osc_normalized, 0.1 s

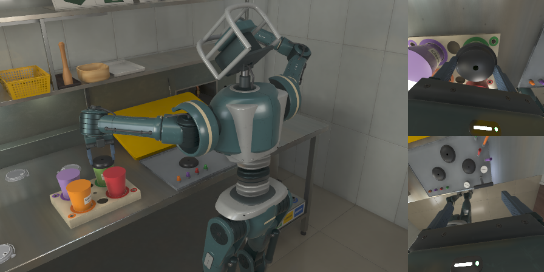R 398 -339 435, 0 0 -100, 0 -100 0, 110. L 531 334 149, 1 0 -100, -28 -96 0, 82. Base. Camera -811 869 902, 70 -57 -43, -64 -77 -2

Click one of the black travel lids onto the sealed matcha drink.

[0.000, 0.000, 0.000, 0.000, 0.000, 0.000, -1.00, 0.000, 0.000, 0.028, 0.000, 0.000, 0.000, -0.40, 0.000, 0.000, 0.000]
